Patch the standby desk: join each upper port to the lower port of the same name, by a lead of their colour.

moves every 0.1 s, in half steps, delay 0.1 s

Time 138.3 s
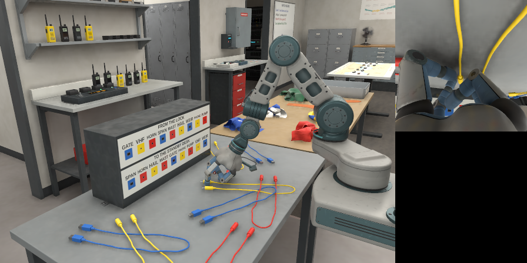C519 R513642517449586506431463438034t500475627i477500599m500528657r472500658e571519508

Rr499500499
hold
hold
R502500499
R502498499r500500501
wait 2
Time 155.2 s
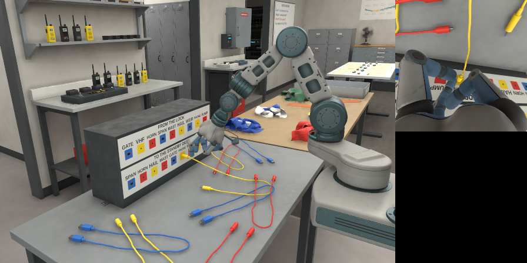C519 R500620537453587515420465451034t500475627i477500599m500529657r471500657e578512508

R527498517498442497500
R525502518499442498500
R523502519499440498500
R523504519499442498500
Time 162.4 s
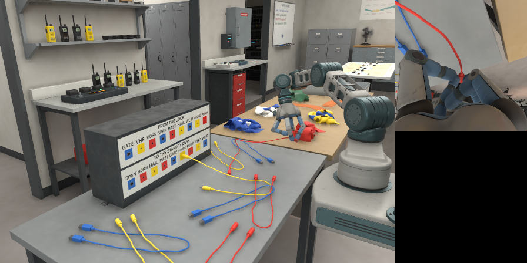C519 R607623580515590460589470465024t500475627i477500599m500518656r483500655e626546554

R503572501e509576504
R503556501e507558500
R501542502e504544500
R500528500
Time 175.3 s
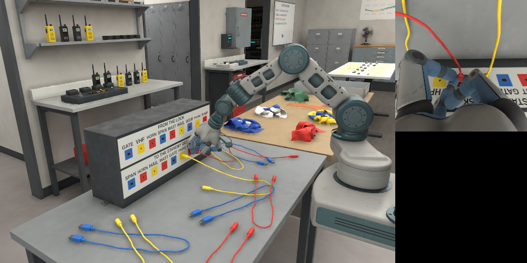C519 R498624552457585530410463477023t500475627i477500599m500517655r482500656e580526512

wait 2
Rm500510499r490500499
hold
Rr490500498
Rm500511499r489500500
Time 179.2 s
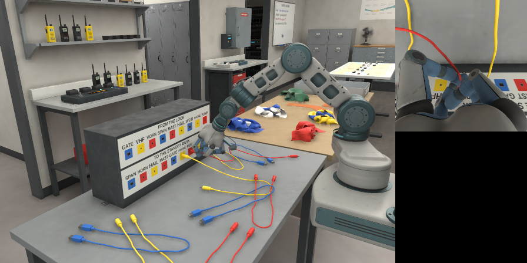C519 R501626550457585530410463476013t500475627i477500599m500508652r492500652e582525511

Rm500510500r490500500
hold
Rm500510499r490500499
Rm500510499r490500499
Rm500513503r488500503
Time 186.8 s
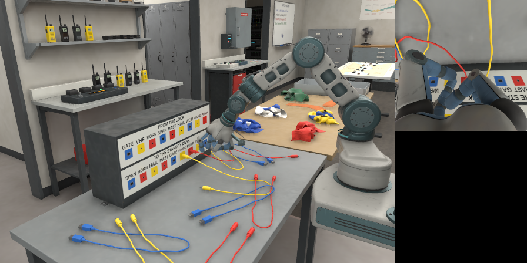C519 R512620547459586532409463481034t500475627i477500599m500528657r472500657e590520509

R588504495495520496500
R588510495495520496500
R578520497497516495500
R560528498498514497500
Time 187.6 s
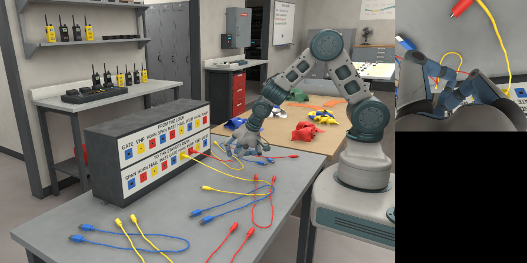C519 R539627546469588536406467501034t500475627i477500599m500528657r472500657e603515505

hold
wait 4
Rm500490501r510500501
hold
Rm500490501r510500501
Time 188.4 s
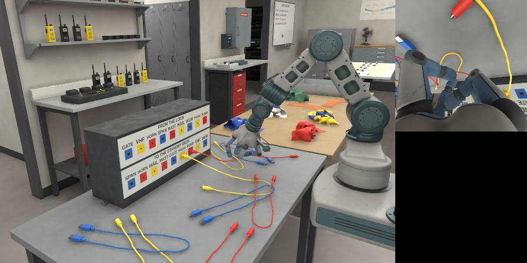C519 R539627546469588536406467501030t500475627i477500599m500525658r475500658e602515505

Rm500490500r510500500
Rm500490499r510500499
hold
hold
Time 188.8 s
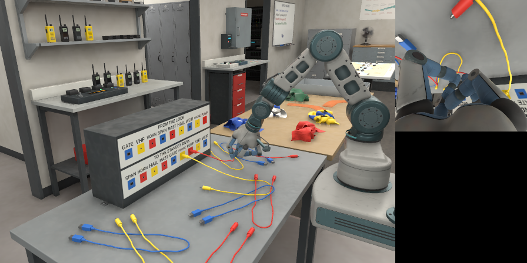C519 R539627546469588536406467501018t500475627i477500599m500513658r487500658e602515505

hold
hold
R500508500
R500520500
R501534502
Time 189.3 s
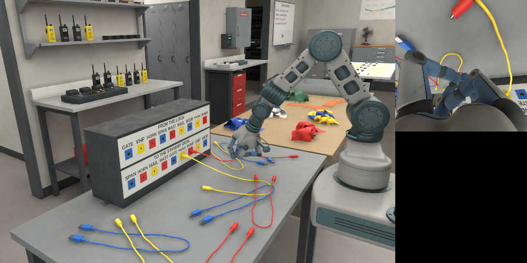C519 R539628546469588536406467501017t500475627i477500599m500512658r488500658e602516505

R501542502
R501540502
R500532500
R500524500
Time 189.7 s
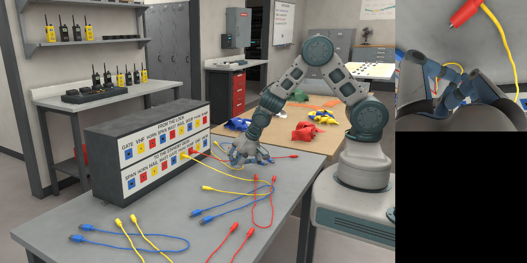C519 R539636546469588536406467501017t500475627i477500599m500512658r488500658e597519507

R500518500
R500510500
R500506500
Re502506499
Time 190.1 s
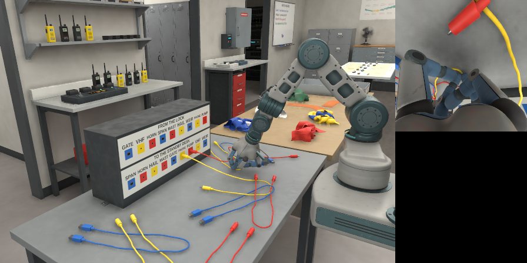C519 R539640546469588536406467501017t500475627i477500599m500512658r488500658e594522508

hold
R502500499
hold
hold
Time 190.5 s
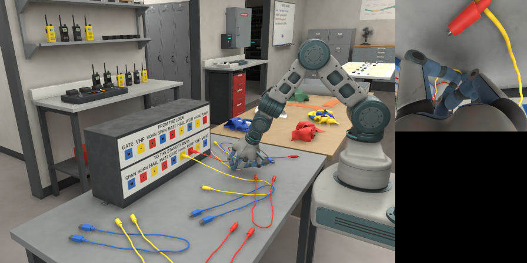C519 R539640546469588536406467501017t500475627i477500599m500512658r488500658e594522508

R500502500
hold
R500504500
hold
R508504498m500497499r503500499
R518504496m500495499
R539504490m500493498r504500499
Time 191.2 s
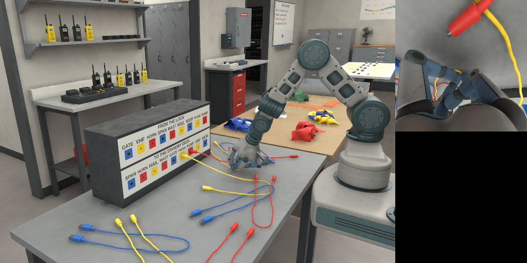C519 R539640546469588536406466501017t500475627i477500599m500512658r488500658e594522507

R555504487m500491497r505500499
R564506486m500489495r503500499
R564506486m500487494r502500499
R564504486m500486492
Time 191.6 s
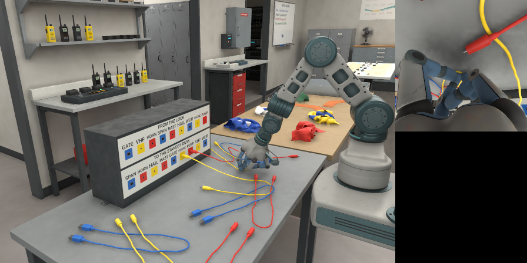C519 R549640544468588536406466500017t500475627i477500599m500511659r489500659e600520506

R566504485m500486491
R564506486m500488492r502500499
R563504485m500495496
R563504485m500505503r507500497
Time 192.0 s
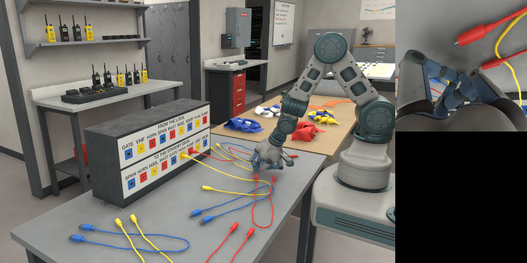C519 R562640541468588536406466500008t500475627i477500599m500502653r486500660e607517504

R563504485m500509505r511500495
R563504485r515500492
R563504485m500506503r519500490
R557504486r517500490
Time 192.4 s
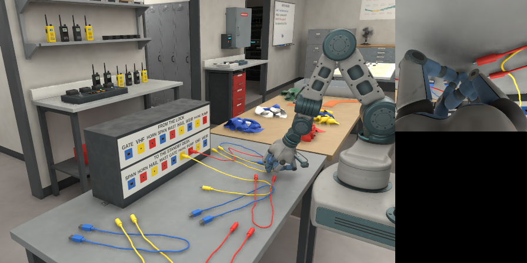C519 R575640538469588536406466500011t500475627i477500599m500506655r487500659e613515503

R549504489r508500496
R537504491r504500498
R525504494r502500500
R512504497m500499500r502500500
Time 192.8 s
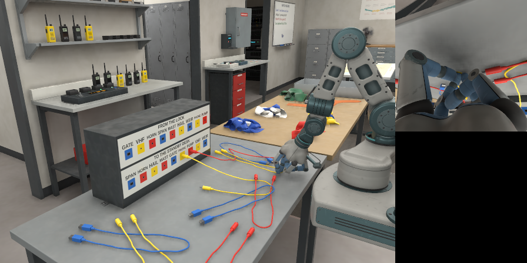C519 R584640536469588536406466500016t500475627i477500599m500510657r489500658e620514501

Rr502500499
Rr504500498
Rr506500497
Rr508500496e505506497
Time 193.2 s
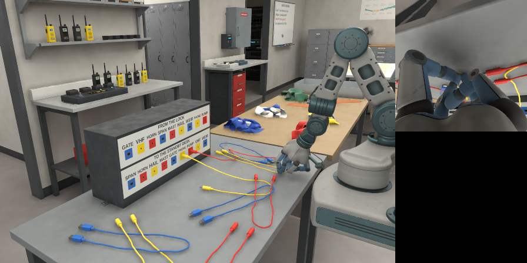C519 R585640535469588536406466500016t500475627i477500599m500511658r488500658e621514500

R500498500500500500500r507500497e503498498
R498484501497500499500e517488497
R489468509496502498500r503500499e534482486
R465444526495502496500r501500499e546482479
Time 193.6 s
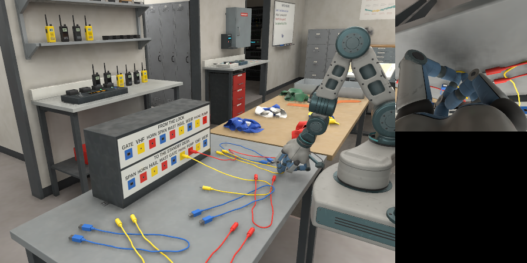C519 R585639535469588535406467501017t500475627i477500599m500511658r490500658e623513500

R436424544492500495500e534484491
R414424559490500492500e505490511
R406436565490500492500r502500499
R413452560490500492500
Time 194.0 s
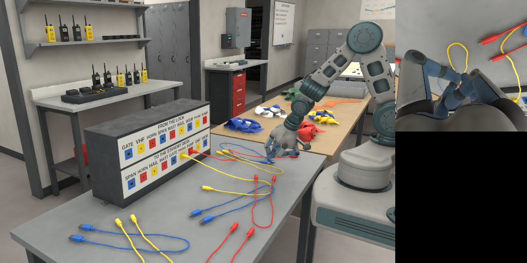C519 R573625544473591531405470503017t500475627i477500599m500511658r489500658e629510498

R424462551493500493500
R445476536495500496500
R467486523496500498500
R487494510
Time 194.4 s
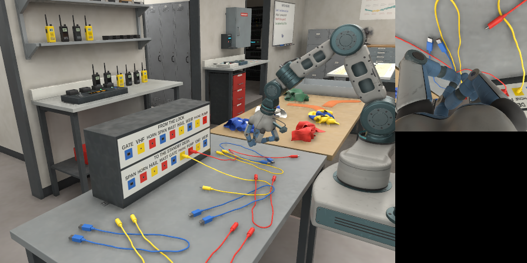C519 R557616555478594525403476504017t500475627i477500599m500511658r489500658e620512506

R495498503
hold
hold
Rm500510500r490500500
hold
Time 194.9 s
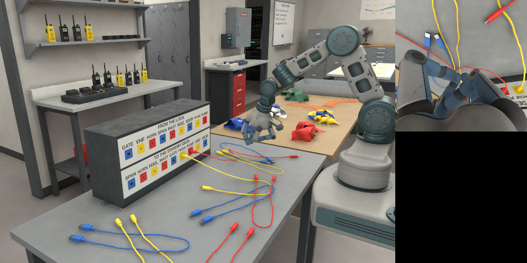C519 R555616556478594525403476504017t500475627i477500599m500511658r489500658e618512507

Rm500510500r490500500
Rm500510499r490500499
Rm500509499r491500499
hold
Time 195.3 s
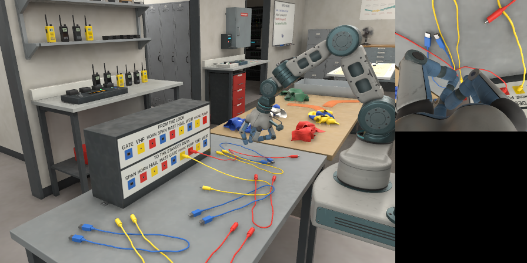C519 R555616556478594525403476505028t500475627i477500599m500522658r478500658e618512507

hold
Rm500501500
hold
hold
R492498510503496501500
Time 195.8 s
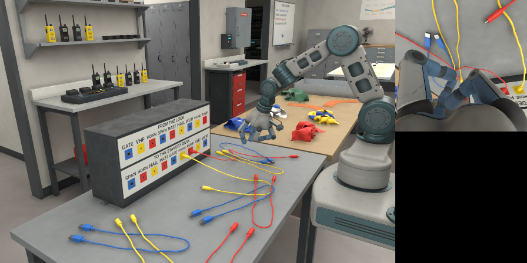C519 R555616556478594525403476505034t500475627i477500599m500528657r471500657e618512507

R481498523504494502500
R463506544506488506500
R447514563509482506500
R442516573510480508500
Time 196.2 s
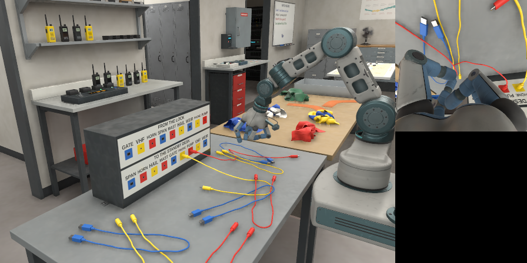C519 R550616563474593526404474497034t500475627i477500599m500528657r471500657e616514510

R439518573509480511500
R441520572510480513500e469542549
R443524572509480511500e472548550
R450532564508482509500
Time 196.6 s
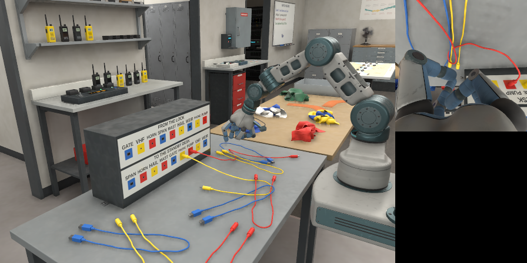C519 R536621579464589527407468481034t500475627i477500599m500528657r471500657e607521521

R459536551506486510500
R475532532504492507500
R491524515502496503500
R495512503
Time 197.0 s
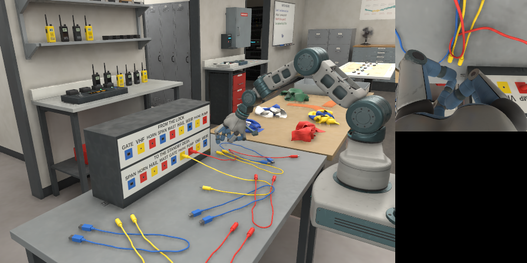C519 R529627588457586527411464472034t500475627i477500599m500528657r471500657e602530530

R498504501501500502500
hold
hold
hold
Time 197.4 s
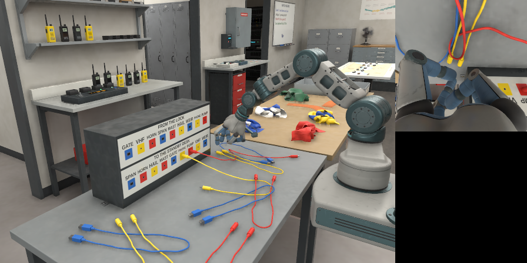C519 R529629588456586527411464471034t500475627i477500599m500528657r471500657e601531531

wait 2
R500508500498500497500
R500516500497500495500
R498530501495498491500
R499538498494498490500
R499540498495500491500
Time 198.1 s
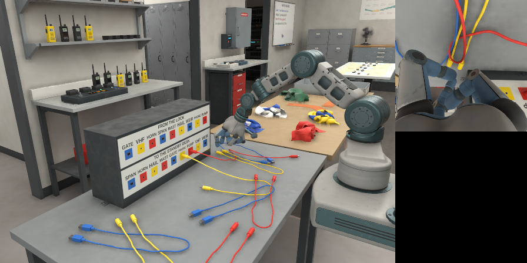C519 R529632588459588525410466472034t500475627i477500599m500528657r471500657e599533533

R500534500497500495500
R501526502498500497500
R500518500
R499510498
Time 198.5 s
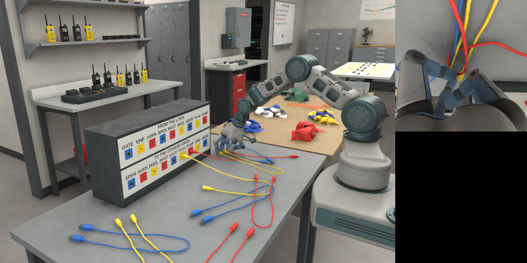C519 R529640588463591522409470472034t500475627i477500599m500528657r471500657e595537535

R502506499
hold
hold
hold
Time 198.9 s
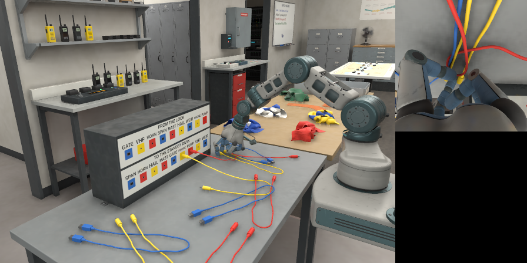C519 R529641588464591522409470472034t500475627i477500599m500528657r471500657e595538536

hold
Rm500490501r510500501
Rm500483495r516500496
Rm500482494r517500495
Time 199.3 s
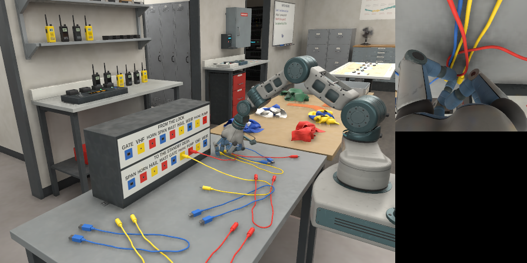C519 R529641588464591522409470472033t500475627i477500599m500527658r472500657e595538536

Rm500479490r519500492
Rm500479488r520500489
Rm500479488r521500488
R500502500m500480488
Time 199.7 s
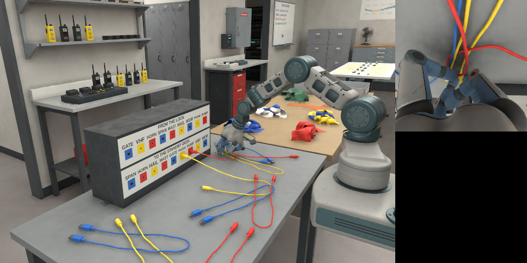C519 R529641588463590522409470472022t500475627i477500599m500517655r481500657e595538536

hold
hold
hold
R502486499
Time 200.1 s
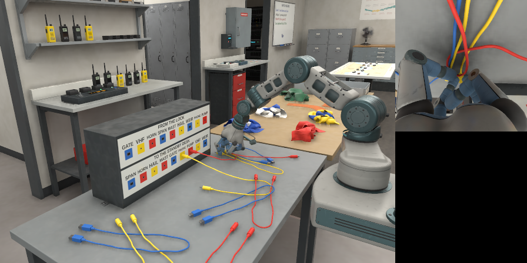C519 R529641588463590522409470472022t500475627i477500599m500516655r481500656e595538536

R507466496
R528444481
R552436459e558446457
R563442438500502500500
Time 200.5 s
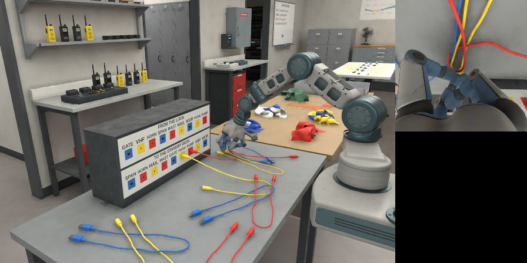C519 R531635586464591522409470472013t500475627i477500599m500508651r489500652e598533533

R550462439
R521486466499502498500
hold
hold
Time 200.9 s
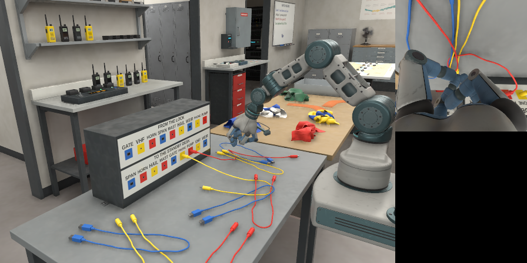C519 R541626576464590523408470474013t500475627i477500599m500508651r489500652e608523523

hold
Rm500494499r506500499
R500500500m500518506r483500505
Rr483500505
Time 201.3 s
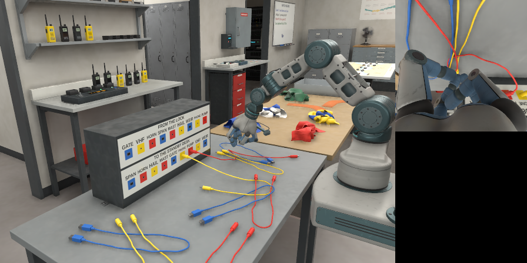C519 R541626576464591523408470474014t500475627i477500599m500508651r489500653e608523524

hold
Rm500510502
hold
hold
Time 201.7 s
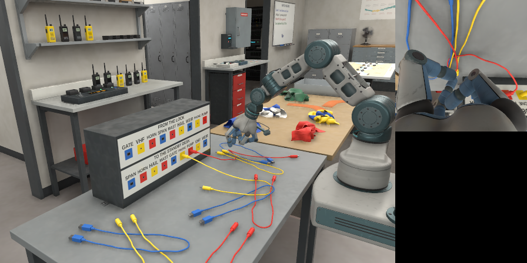C519 R541626576464591522408470474031t500475627i477500599m500525657r473500657e608523524

Rr499500500
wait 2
R488502512500502500500
R474504523500506500500
R457508541500510500500
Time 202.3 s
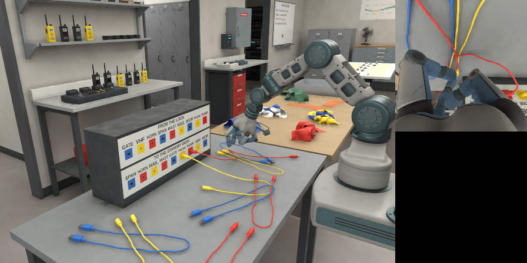C519 R540626577464591523408470474034t500475627i477500599m500528657r472500658e607524524

R444508551501510502500
R453508543500508500500
R472506527500506500500
R488502512
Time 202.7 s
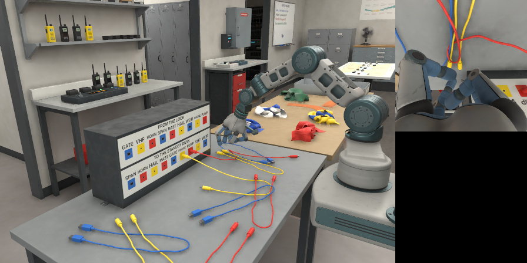C519 R530628586466591524407470480034t500475627i477500599m500528657r472500658e598529530

hold
hold
hold
hold
hold
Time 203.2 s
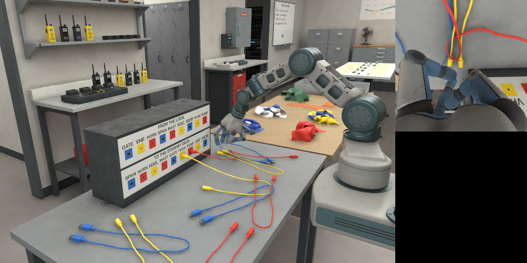C519 R529628587466591525406470482034t500475627i477500599m500528657r472500658e597530531

hold
R500508500
R500518500
R502532499
R502542499
R500542500
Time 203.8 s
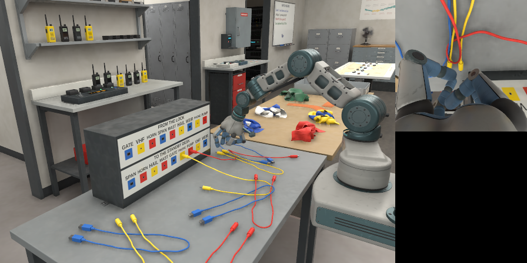C519 R529632587466591525406470482034t500475627i477500599m500528657r472500658e596532532

R500534500
R502524499
R500518500
R500512500
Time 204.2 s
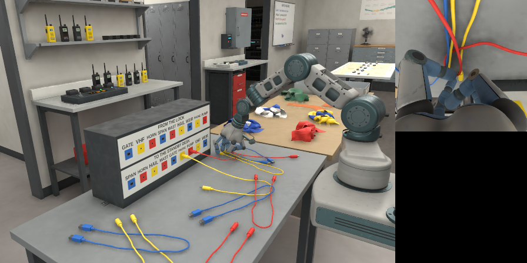C519 R529640587466591525406470482034t500475627i477500599m500528657r472500658e594536533

R500506500
hold
hold
hold
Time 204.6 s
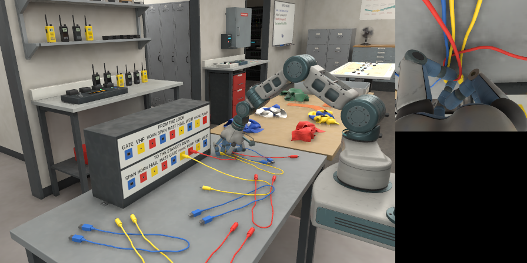C519 R529641587466591525406470482034t500475627i477500599m500528657r472500658e593537534

R500500500
hold
Rm500490501r510500501
Rm500483495r517500495
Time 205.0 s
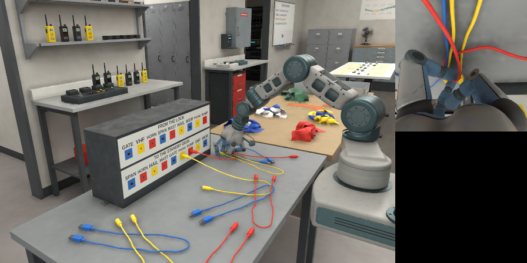C519 R529641587466591525406470482034t500475627i477500599m500528657r472500658e593537534

Rm500482494r518500494
Rm500479489r522500489
Rm500479488r521500488
Rm500479487r521500488
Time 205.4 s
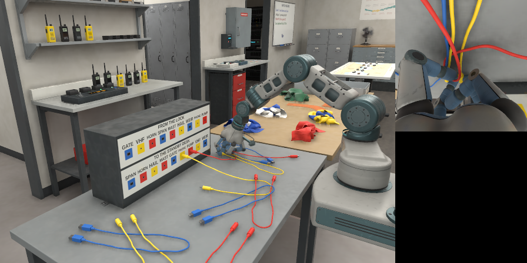C519 R529641587466590525406470482023t500475627i477500599m500517656r481500656e593536534

hold
hold
Rm500480488
hold
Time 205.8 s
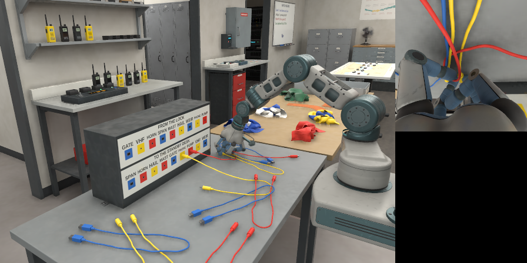C519 R529641587466590525406470482022t500475627i477500599m500516655r481500656e593536534

hold
Rm500507498r492500499
Rm500510499r490500499
Rr490500498
Rm500510498r490500499
Rm500507502r495500501
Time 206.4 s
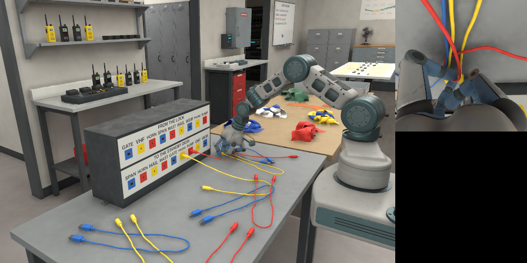C519 R529641587466591525406470482029t500475627i477500599m500524654r474500655e593537534

Rm500504503r499500503
Rm500501504r502500503
Rm500499502
hold
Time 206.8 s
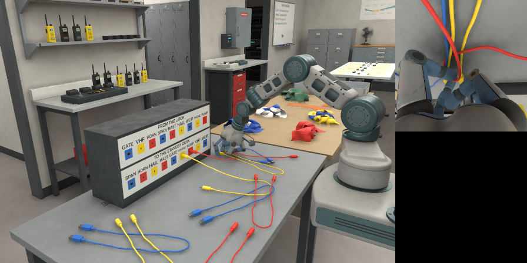C519 R529641587466591525406470482035t500475627i477500599m500530656r470500657e593537534

Rr501500500
hold
hold
R500492500
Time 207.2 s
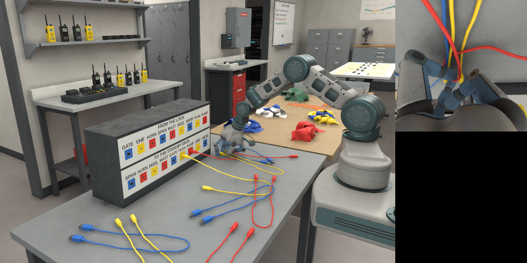C519 R529641587466591525406470482034t500475627i477500599m500529657r471500657e593537534

R500484500502498499500m500500501e509496492
R501470502503492501500
R499458503502484503500
R499460505502478503500
